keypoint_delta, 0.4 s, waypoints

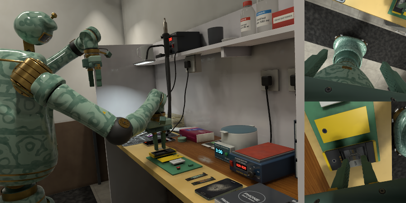R 9 304 1022, 0 100 1, -90 1 -43, 25. L -258 10 1086, 0 100 0, 48 0 -88, 110. Camera 1103, -1 10 99, 100 8 0

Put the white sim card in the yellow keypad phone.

R501509500496499497504499500 L500500500500500500500500500
